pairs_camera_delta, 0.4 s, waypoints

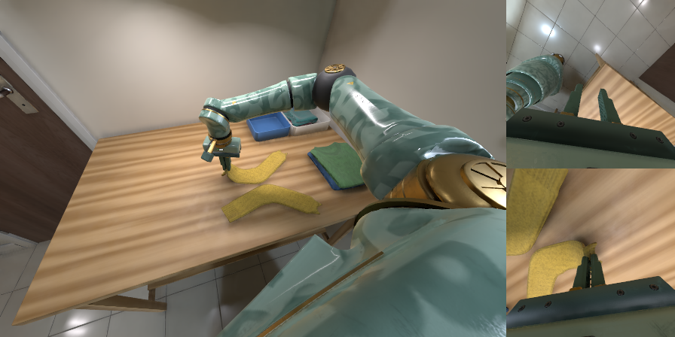R -95 -7 609, 1 65 76, -100 -6 7, 4. L -480 239 212, 0 65 76, -65 -58 49, 30. Base. Head -40 49. Camera 509, 0 -66 -75

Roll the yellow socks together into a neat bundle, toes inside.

R: position x=+40 y=-66 z=-75 rotation rx=-0.8 ry=+9.2 rz=+10.7 grip=+2 | L: position x=+0 y=+1 z=-1 rotation rx=+0.4 ry=-0.2 rz=+0.1 | base forward=+0 left=+0 turn_left=+0.0 | head pan=+0.3 tilt=+0.0
